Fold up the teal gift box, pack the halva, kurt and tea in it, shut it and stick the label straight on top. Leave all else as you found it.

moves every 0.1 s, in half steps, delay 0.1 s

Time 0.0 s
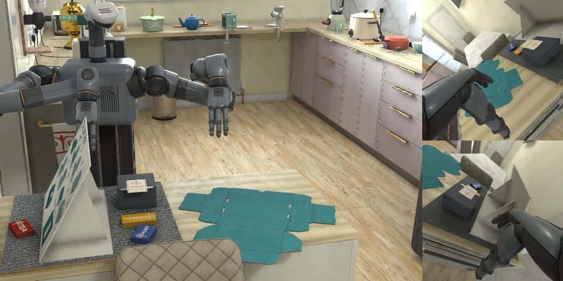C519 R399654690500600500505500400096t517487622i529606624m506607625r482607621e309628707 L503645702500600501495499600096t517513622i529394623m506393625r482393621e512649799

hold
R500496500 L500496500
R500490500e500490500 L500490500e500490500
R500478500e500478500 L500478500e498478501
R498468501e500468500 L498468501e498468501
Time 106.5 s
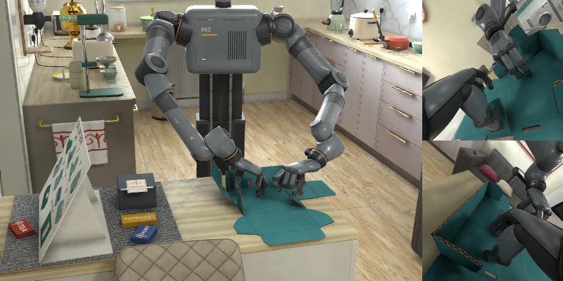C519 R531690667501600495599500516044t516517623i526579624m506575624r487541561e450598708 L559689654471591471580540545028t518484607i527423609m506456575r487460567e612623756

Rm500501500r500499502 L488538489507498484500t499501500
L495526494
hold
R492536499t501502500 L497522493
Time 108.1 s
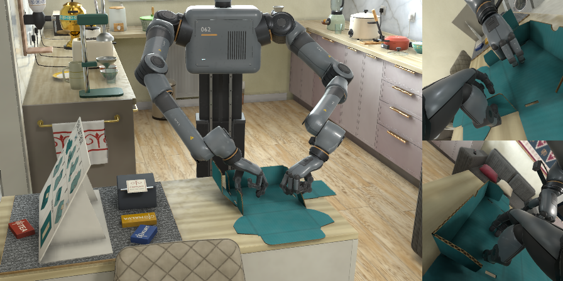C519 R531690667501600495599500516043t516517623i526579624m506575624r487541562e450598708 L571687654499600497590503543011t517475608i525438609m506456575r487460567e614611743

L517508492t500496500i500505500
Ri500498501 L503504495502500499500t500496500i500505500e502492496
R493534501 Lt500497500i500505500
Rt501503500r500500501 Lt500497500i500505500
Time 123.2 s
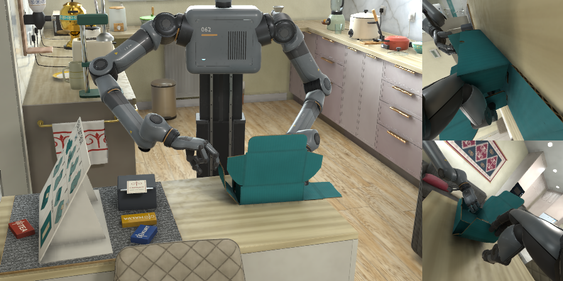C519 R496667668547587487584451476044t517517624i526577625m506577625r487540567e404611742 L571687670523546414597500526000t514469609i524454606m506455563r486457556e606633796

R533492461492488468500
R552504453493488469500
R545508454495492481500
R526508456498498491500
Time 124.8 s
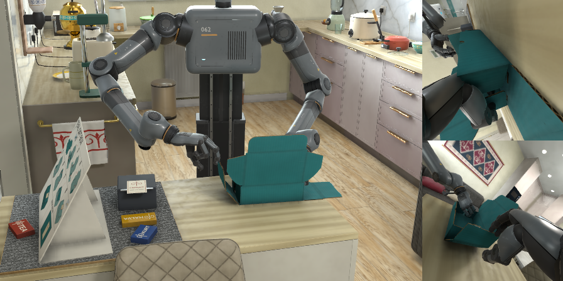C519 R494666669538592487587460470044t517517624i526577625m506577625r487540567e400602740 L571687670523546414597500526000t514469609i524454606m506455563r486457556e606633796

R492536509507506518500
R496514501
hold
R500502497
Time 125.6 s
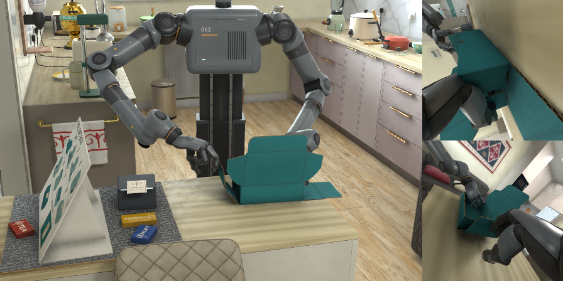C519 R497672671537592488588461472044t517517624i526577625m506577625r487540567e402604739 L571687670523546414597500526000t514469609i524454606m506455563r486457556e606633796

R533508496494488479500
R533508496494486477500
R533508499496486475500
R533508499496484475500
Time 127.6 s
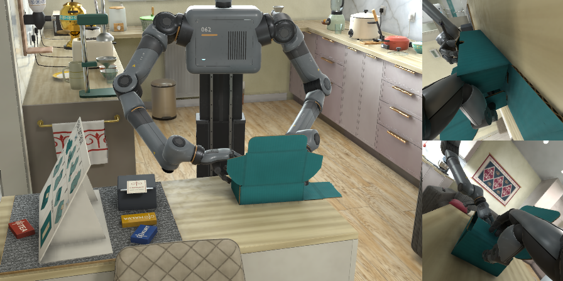C519 R520677672548587504587451507044t517517624i526577625m506577624r487540567e426616727 L571687670523546414597500526000t514469609i524454606m506455563r486457556e606633796

R511516501499500531500
R510518500497500528500
R505512496498500517500
hold
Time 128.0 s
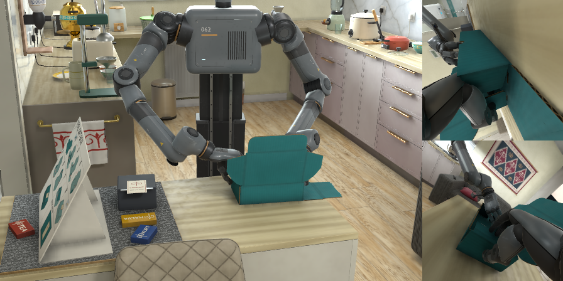C519 R522680672534594503594466507044t517517624i526577625m506577624r487540567e426610721 L571687670523546414597500526000t514469609i524454606m506455563r486457556e606633796

hold
R503508497500500513500 L496516498
R506516498499500524500
R506516498499498527500 L497518497
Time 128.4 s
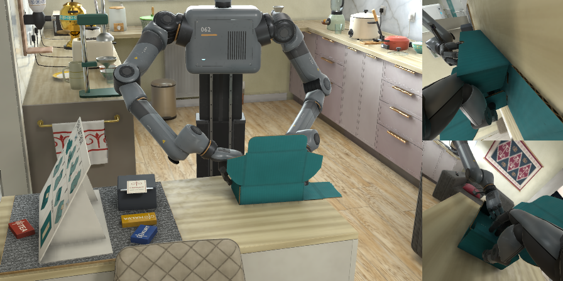C519 R522681672525597502597475507044t517517624i526577625m506578625r487540567e428607718 L571687670523546414597500526000t514469609i524454606m506455563r486457556e606633796

R505516496499498527500
R502514496497498528500m500498500
R499512496497498525500
R498508494500498516500
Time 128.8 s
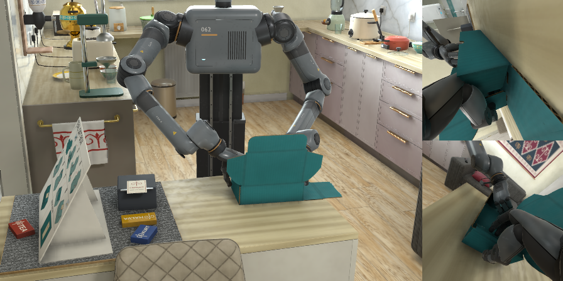C519 R522683672505600500599495509044t517517624i526577625m506577625r487540567e433598712 L571687670523546414597500526000t514469609i524454606m506455563r486457556e606633796

hold
hold
Ri499493500m500492500
Ri499492501m500491501
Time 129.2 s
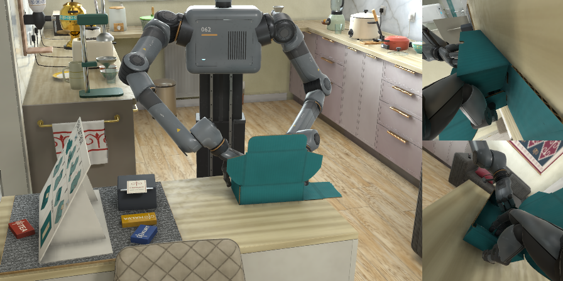C519 R522684672503600501599497510041t517517624i526574625m506575625r487540567e434598711 L571687670523546414597500526000t514469609i524454606m506455563r486457556e606633796

Ri499484496
R499502496i499484496
Ri499486496m500496500
Rm500496500
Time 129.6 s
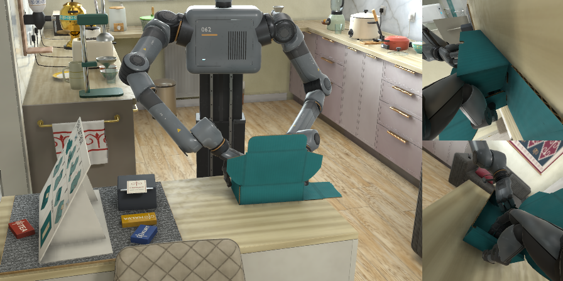C519 R522684673503600501599497510033t517517624i525563623m506568626r487540567e435598711 L571687670523546414597500526000t514469609i524454606m506455563r486457556e606633796

hold
hold
hold
hold
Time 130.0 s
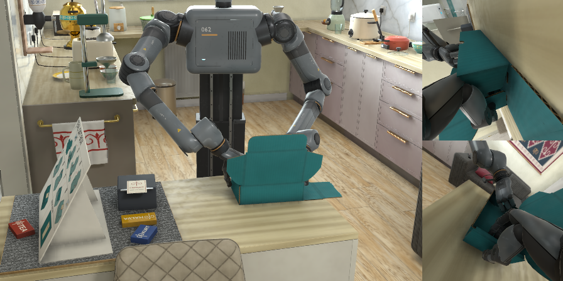C519 R522684673503600501599497510031t517517624i525562623m506566626r487540567e435598711 L571687670523546414597500526000t514469609i524454606m506455563r486457556e606633796

Ri499485494m500487496
Rm500484493
Rm500485493
Rm500485491
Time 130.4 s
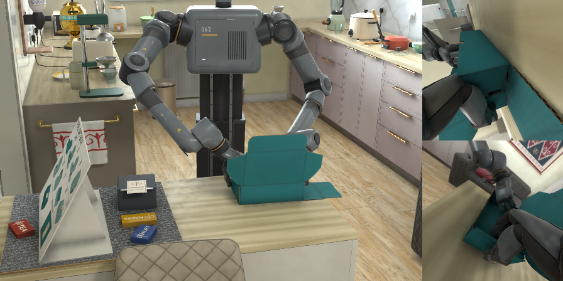C519 R522684673503600501599497510020t517517624i524552620m506554621r487540567e435598711 L571687670523546414597500526000t514469609i524454606m506455563r486457556e606633795

Ri499493497m500486491
Ri499493496m500486490
Ri499492495m500486490
Ri499492495m500487490
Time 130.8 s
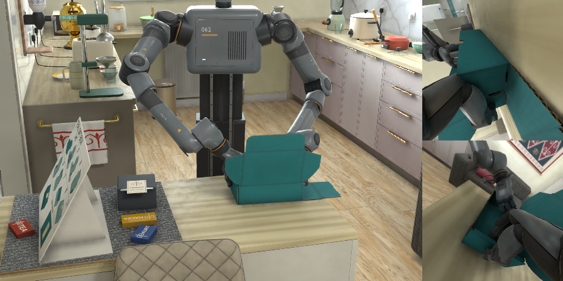C519 R523684673503600501599497510015t517517624i524547617m506549618r487540567e435598711 L571687670522546414597500525000t514469609i524454606m506455563r486457556e607633795

Ri499492495m500487490
Ri499491495m500487490
Rt500502500i499492495m500487490
Rm500488489
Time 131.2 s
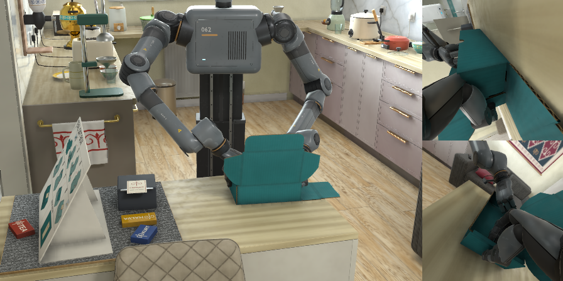C519 R523684673503600501599497510013t516515624i523543615m506545616r487540567e435598711 L571687670522547414597500525000t514468609i524454605m506455563r486457556e607633795

Rt501515499i501513508m500505505
R487500493501500494500t502531493i501512507r500500498
R484498493501500489500t504544485i500504503m500499502r500500497
R488498494502500486500t504542484i499493497m500489494 L500514500
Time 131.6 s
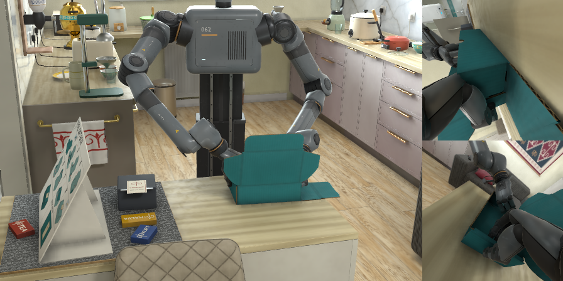C519 R520683672509600501599491510011t517527623i524554622m506554622r487540565e432599713 L570688670522547414597500525000t514469609i524454605m506455563r486457556e607633795

R493496495502500486500t504539484i499487495m500480489r500500497 L503514500
R496496495503500487500m500478488r500500497 L504514502497500497500
R493496495503500487500i499486494m500478487r500500497
R489494496502500486500r500500497
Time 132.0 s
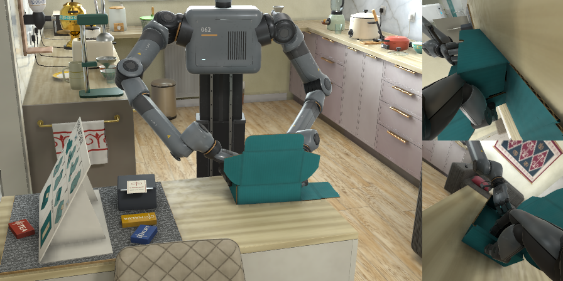C519 R520683672519598503598481511010t517528623i524554623m506554623r487540561e429604716 L571688670523547415597500526000t514468609i524454605m506455563r486457556e606633795

R488496494500500487500
R489496493m500477485r500500497
R489496493500502497500 L500514500
hold
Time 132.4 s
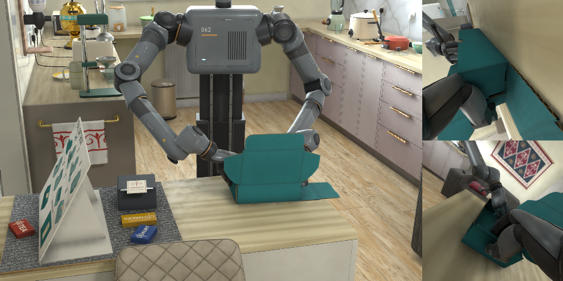C519 R519682673524597503596476512010t517529623i524555623m506555623r487540558e427606718 L571688670523547415597500526000t514468609i524454605m506455563r486457556e606633795

Rt505535485m500476483r500501499
hold
R492496493502502490500
R491494492504502479500m500475482r500501499
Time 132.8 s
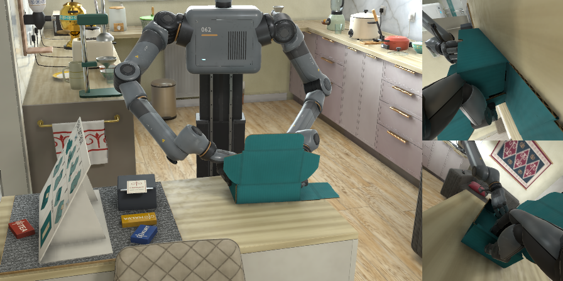C519 R519682673527596504596473511010t517529623i524555623m506555623r487541558e427608719 L571688669523547415597500526000t514468609i524454605m506455563r486457556e606633795

R489494493503502472500
R489492493502502470500
R491492492503502472500t504533486m500474481r500502499
R494492492504502473500
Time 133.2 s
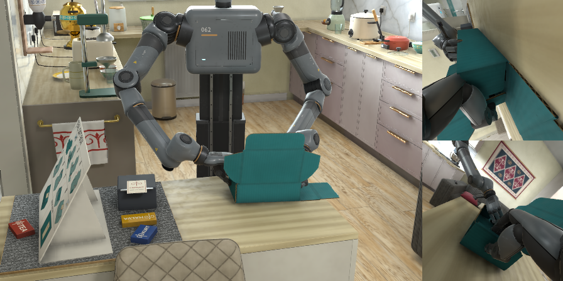C519 R518681672547588506587453510006t517531622i524554623m506554623r486543556e427615725 L571688669523547415597500526000t514469609i524454605m506455563r486457556e606633795

R495494494503502482500
R498494494499500493500t504533487i499483493m500472479
R502496496498500507500 L501514502
R503496495497500518500
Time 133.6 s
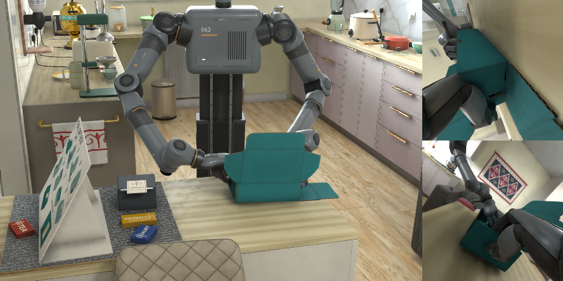C519 R518681672546589506588454511006t517531623i524553623m506552623r486543556e427616726 L571688669523547415597500526000t514469609i524454605m506455563r486457556e606633795

R505498496498502522500m500472477
R505498496498502522500
R502498496498500514500
hold
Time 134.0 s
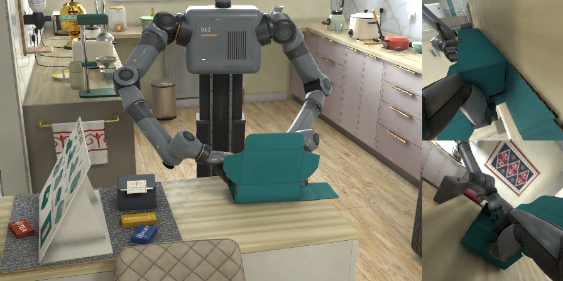C519 R518682672533594505594466511005t517530623i524551623m506551622r486543556e427610722 L571688669523547415597500526000t514468609i524454605m506455563r486457556e606633795

R499498496500502500500
hold
hold
R498506494498502504500t504532488i499489495m500477483 L501514502
R499514496498502510500t503525492i499493497m500481486
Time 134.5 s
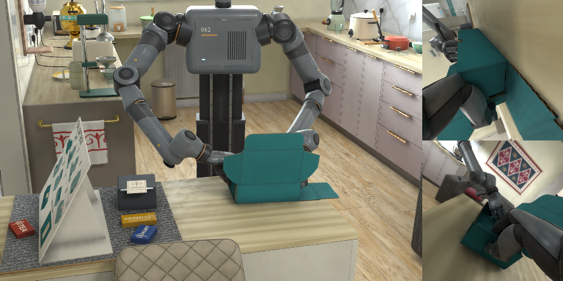C519 R518682672533594504594467511005t517530623i524551623m506551622r486543556e427610721 L571688669523547415597499526000t514468609i524454605m506455563r486457556e606633795

R501518494499500511500t502519494i500496498m500485490
R502526496499500511500t502516495i500497498m500487492
R502534496497502513500t501514496i500498499m500489494
R502540496498502514500t501516495m500494499
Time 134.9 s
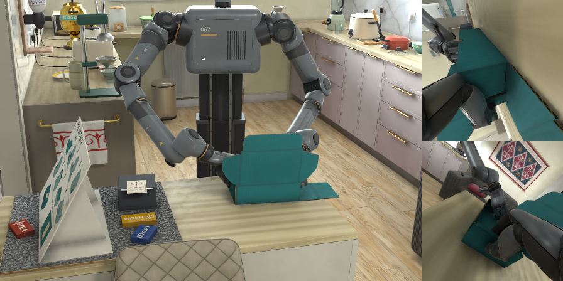C519 R518684672525597503596475511005t517530623i524551623m506551622r486543556e428607719 L571688670523547415597499526000t514468609i524454606m506455563r486457556e606633794

R500540497t501514496i500498499m500495499 L503514500
Rt501512497i500498499
Rt501511498m500494498 L506514501
Rt501510498i500498500
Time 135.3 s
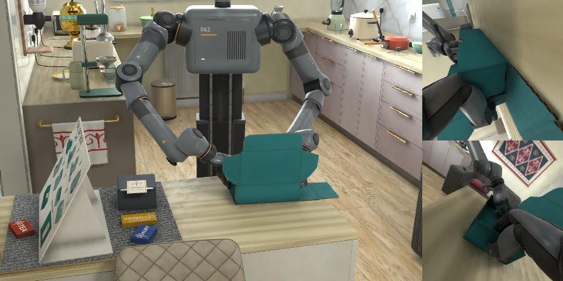C519 R518685672521598502597479511005t517532622i524553623m506553624r486544556e429607718 L571688670523547415597499526000t514468609i524454606m506455563r486457556e606633794

Rm500494498
Rt500509498 Lt505479489i499512491
Ri500498499 L503514500t502492497i500505497
Lt500501500i500500501
Rm500495498 Lt500501500i500499501
Lt500502499i500498501
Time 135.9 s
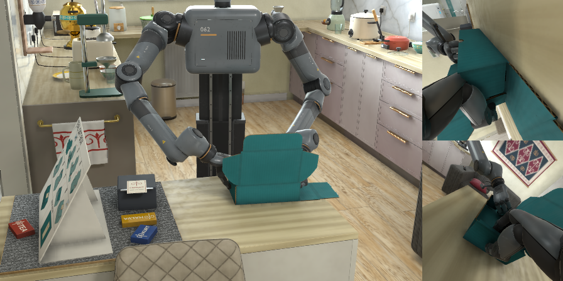C519 R518686672521598501597479511005t517532623i524553623m506553624r486544556e429607718 L571688670523547415597499526000t513470609i524453607m506455563r486457556e606633795

Li500497500
Lt502504499i501492501m500500502r500501502
L502514499t503509499i502485501m500501505r500501505
Lt504514499i502481502m500502507r500501505
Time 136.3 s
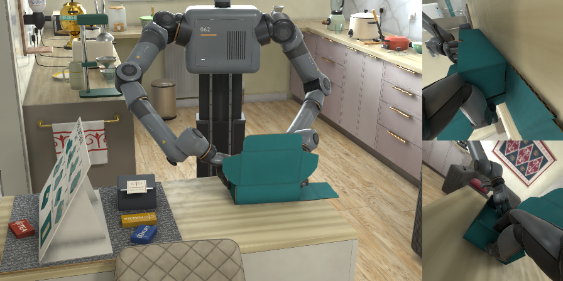C519 R518686672521598501597479511005t517532623i524553623m506553624r486544556e429607718 L571688670524547415597498526008t515475608i525445607m506455565r487458558e606633794

Lt504519500i502480501m500501508r500501505
Lt503518503i501485501m500500506r500501505
Lt502514503i501491500m500499504r500501504
Lr500501503
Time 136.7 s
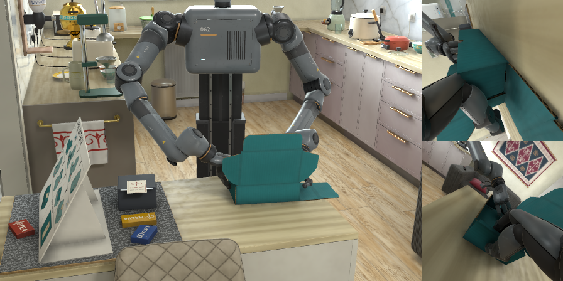C519 R518686672521598501597479511005t517532623i524553623m506553624r486544556e429607718 L571688670523547415597498526035t519493610i526426609m506457573r487459564e606633794

Lt501502501m500500501
L502510499497502500500t500498501
L500502497508510504500t499496501
L498494494521516506500t499495501
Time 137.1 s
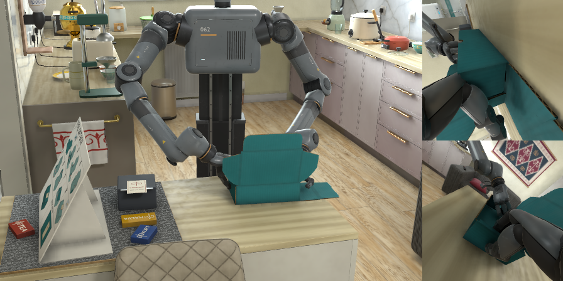C519 R518686672521598501597479511005t517532623i524553623m506553624r486544556e429607718 L570688670522549416597498524040t519497611i527424609m506456575r487460566e611631792

L498488491526514507500t499494500
L498490491532510508500t499493498
L499492493535506508500t499493496
L504494492536502507500t499494496
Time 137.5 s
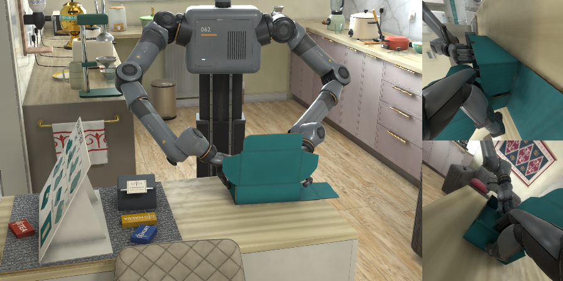C519 R518686672520598501597480511005t517531623i524553623m506553624r486544556e429607718 L569686670512567426599499515033t518489611i527423609m506456575r487460566e626614776

L505496496536498507500
L504498499535496508500
L504498505533490509500e511452460
L505498509532484511500
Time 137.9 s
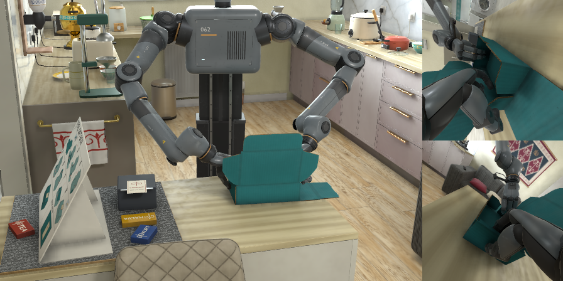C519 R518686672521598501597479511005t517531623i524553623m506553624r486544556e429607718 L570685672509586449598500519028t517484608i527423609m506456575r487460566e631600764

L501498514527480514500
L503498516523476515500
L505502519521474514500
L505500519520474512500
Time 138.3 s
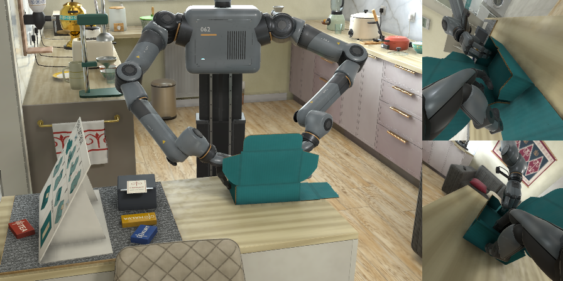C519 R518686672521598501597479511005t517531623i524553623m506553624r486544556e429607718 L570684677507594467593505536028t517484608i527423609m506456575r487460566e632598765

L505500519520474515500
L505500519520474515500
L507502518520474512500
L507502518517476512500
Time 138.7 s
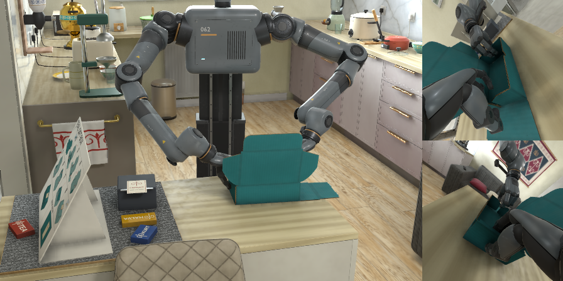C519 R518686672521598501597479511005t517531623i524553623m506553624r486544556e429607718 L570683683503598483583507555028t517484608i527423609m506456575r487460566e633599770

L503502507512484508500
hold
hold
L502504496
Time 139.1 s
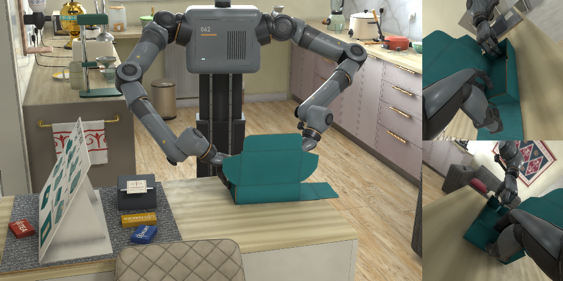C519 R518686672521598501597479511005t517531623i524553623m506553624r486544556e429607718 L571683685500599488579507561028t517484608i527423609m506456575r487460566e633599772

L502504496
Rt500505499i500499500m500497499 L503492495
Rt500499500i500499500m500499500 L501470494
Ri500501500m500501500 L502456493
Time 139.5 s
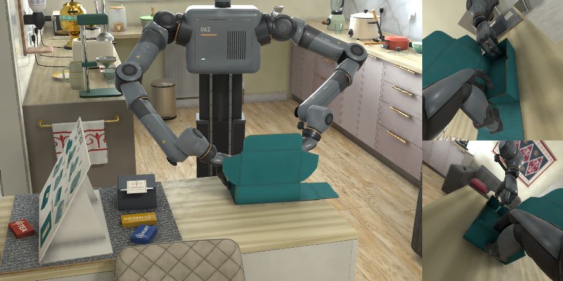C519 R518686672521598501597479511006t517530623i524553624m506553624r486543555e429607718 L571680685500599488579507561028t517484608i527423609m506456575r487460566e634597772

Rt500499500i500502500m500502500 L509454492
R496502498504500505500t500499500i500504500m500503500 L533468486498494501500
R493462498503502507500t500499500i500504500m500504500 L568496479496488501500
R505428496503502510500t500492500i501512501m500514500r500498504 L591524476496486498500
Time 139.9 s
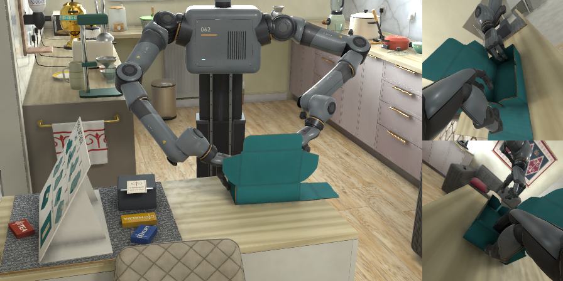C519 R517683671518598501598482511012t517528623i524556623m506556624r486543556e427604717 L579674683501599486576508565028t517484608i527423609m506456575r487460566e637589774

R519418495501502517500t500486501i502518501m500520500r500499505 L593544484496490498500
R543444496499500521500i502517501m500518500r500499505 L588556491
R573482495497498525500t500493500i501511500r500499505 L586564492
R572528493498498522500t500499500r500499505 L565552491
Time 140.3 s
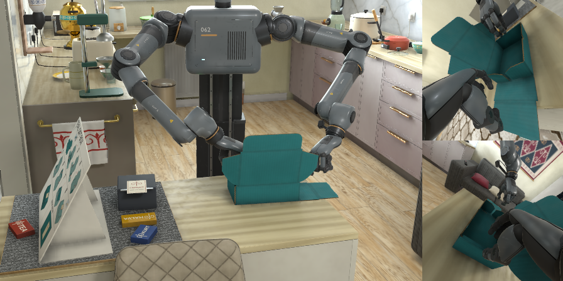C519 R526671670503600500599497510043t517515624i526575625m506576624r487542562e436590708 L598685680502599484573509568028t517484608i527423609m506456575r487460566e637588771

R541566493500498513500t500501500i500502500r500499505 L529526495
R512582498r500499503 L506506501
R497574503
R494560502
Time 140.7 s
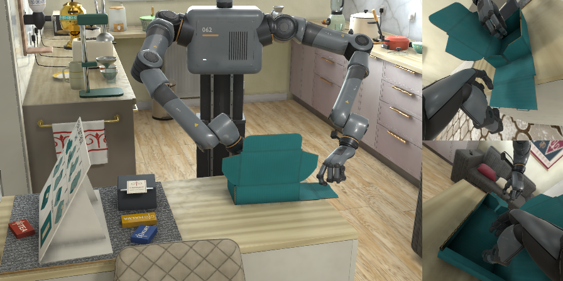C519 R532686669497600501599503511044t517516624i526577624m506577624r487540566e448598708 L602688679502599484573509568028t517484608i527423609m506456575r487460566e636589771

R498550501
R503534500
R497526500497500503500
R497526500i500504501m500503501 L502504496
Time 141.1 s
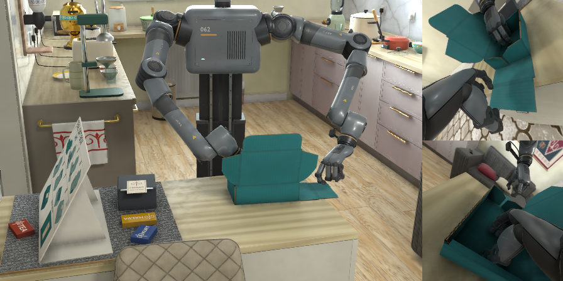C519 R532691670498600500599502511043t517515624i526574624m506575624r487540566e450602710 L601688680502599484573509568028t517484608i527423609m506456575r487460566e636589770

Rt500502500
Rt500503500i500506502m500504502
hold
Rt500504500i501507502m500505502 L505504496
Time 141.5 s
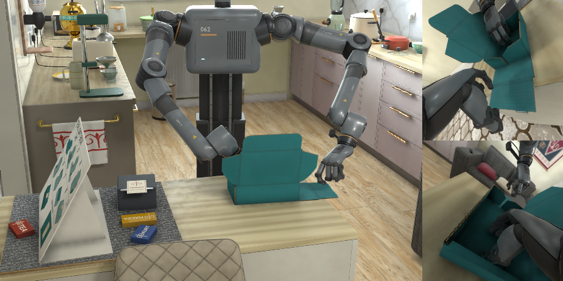C519 R532691670498600500599502511042t517515624i526573624m506575624r487540566e450602710 L601688680502599484573509568028t517484608i527423609m506456575r487460566e636589770

Ri501508502 L506502498
hold
Ri501509502m500506502
Ri501510501
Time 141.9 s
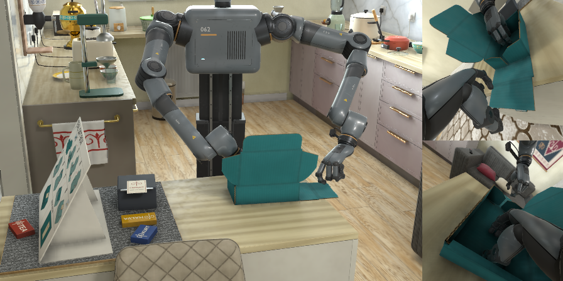C519 R532690670499600500599501511041t517517624i526573625m506575624r487540566e449602710 L602688680502599484573509568028t517484608i527423609m506456575r487460566e636589771

Ri501511501
Rm500506501 L503506495500500503500
Ri501512500 L504520499490500513500e494538528
R499528498 L507536502481500521500e481582553
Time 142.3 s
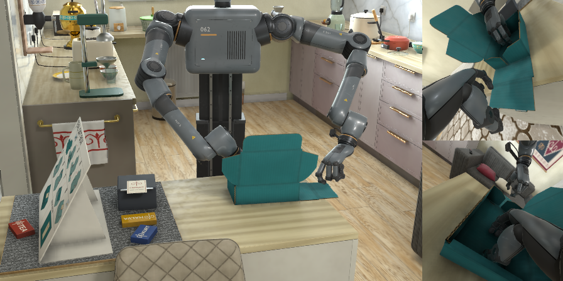C519 R532691670499600500599501511041t517518624i526574625m506577624r487540566e449602710 L601689680498598481573515567028t517484608i527423609m506456575r487460566e636592773

Rt499500500i501512501 L512542506477498526500e466604563
Ri501511501 L511540504476498527500e454604555
Rt499499500m500505502 L497532500479500522500e458580537
L483522495487500513500
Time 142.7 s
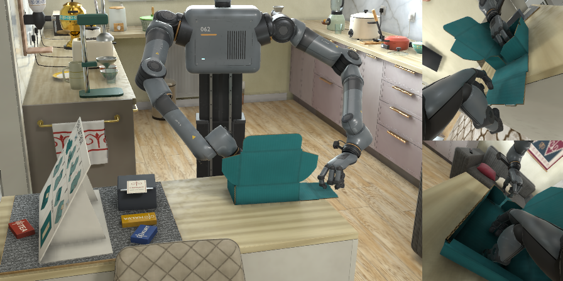C519 R532691670499600500599501511042t517518624i526576624m506577624r487540566e449602710 L602695681482592466567537564028t517484608i527423609m506456575r487460566e627613784

Ri501512501 L474508490494500505500
Rt499499500 L473492489
Rt499498500 L482472491
Rt498498500i501512501 L491456492
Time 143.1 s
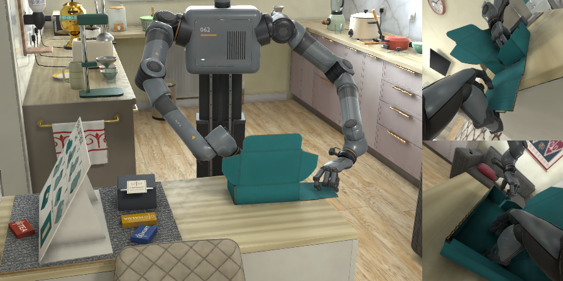C519 R532691669499600500599501511042t517518623i526576624m506577624r487540566e449602710 L596693680478590461566543562028t517484608i527423609m506456575r487460566e627613786

Ri501513501 L489452493503504500500
Rt498498500 L484454493503506500500e523456494
Rt499498500 L482454491503506500500
L481454492503506500500
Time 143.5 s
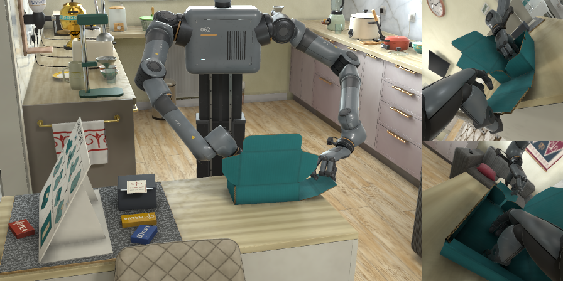C519 R532691669499600500599501511043t516518623i526576624m506577624r487540566e449602710 L593683680478590463568542561028t517485608i527423609m506456575r487460566e632604785

Rt499497500 L474460493501508502500
Ri501514501m500504502 L465466492503512503500
Rt500497500m500504503 L462472492504516505500
L460476491504518505500t501500500
